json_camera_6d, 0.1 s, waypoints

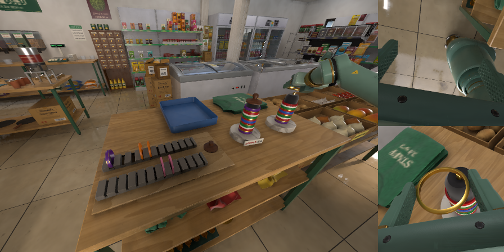R 507 -187 603, 23 -4 97, 96 20 -21, 70. L -456 122 159, 0 83 55, 94 -19 28, 110. Base. Head -20 34. Camera 420, 0 -83 -56
{"right": {"position": [0.507, -0.187, 0.603], "rotation": [0.184, -0.979, -0.085, 0.957, 0.198, -0.214], "gripper": 0.070}, "left": {"position": [-0.456, 0.122, 0.159], "rotation": [-0.337, -0.519, 0.786, 0.941, -0.190, 0.278], "gripper": 0.110}, "base": [0.000, 0.000, 0.000], "head": [-0.343, 0.591]}

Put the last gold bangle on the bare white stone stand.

{"right": {"position": [0.533, -0.188, 0.625], "rotation": [0.118, -0.982, -0.150, 0.966, 0.148, -0.212], "gripper": 0.061}, "left": {"position": [-0.457, 0.123, 0.159], "rotation": [-0.338, -0.524, 0.782, 0.941, -0.188, 0.280], "gripper": 0.110}, "base": [0.000, 0.000, 0.000], "head": [-0.330, 0.592]}
